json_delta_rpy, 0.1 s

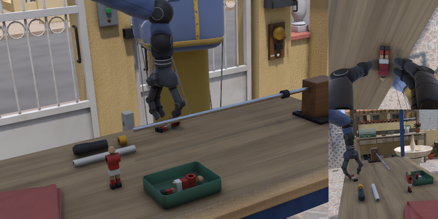R 721 -171 852, -1 0 -100, -77 -64 1, 51, tips 0 -37 176, 15 36 178, -15 37 178. Camera 2247 -328 1378, -95 9 -31, 12 99 -7

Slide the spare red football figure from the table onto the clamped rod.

{"arm": {"position": {"x": 0.3, "y": -0.9, "z": -8.3}, "grip": 0.30, "thumb": {"thumb_x": 0.0, "thumb_y": 1.2, "thumb_z": 0.5}, "index": {"index_x": 0.0, "index_y": -2.2, "index_z": 0.5}, "middle": {"middle_x": 0.0, "middle_y": -0.9, "middle_z": -0.1}}}
